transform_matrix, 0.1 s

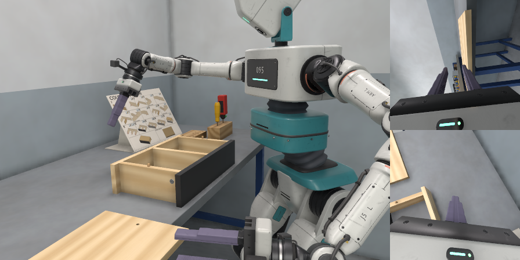R 632 -208 208, 48 13 -87, 26 -97 0, 0. L 550 432 69, 87 -50 0, 0 0 -100, 46. Base. Camera 687 969 420, -29 -93 -21, -95 31 -3
right matrix: 0.839 0.256 0.481 0.632 0.222 -0.967 0.127 -0.208 0.497 0.000 -0.867 0.208; gripper: 0.000
left matrix: -0.502 0.004 0.865 0.550 -0.865 0.000 -0.502 0.432 -0.002 -1.000 0.004 0.069; gripper: 0.046
base: 0.000 0.000 0.000

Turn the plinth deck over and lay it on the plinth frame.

right matrix: 0.839 0.256 0.481 0.632 0.222 -0.967 0.127 -0.208 0.497 0.000 -0.868 0.207
left matrix: -0.501 0.003 0.865 0.559 -0.865 0.001 -0.501 0.435 -0.002 -1.000 0.002 0.054
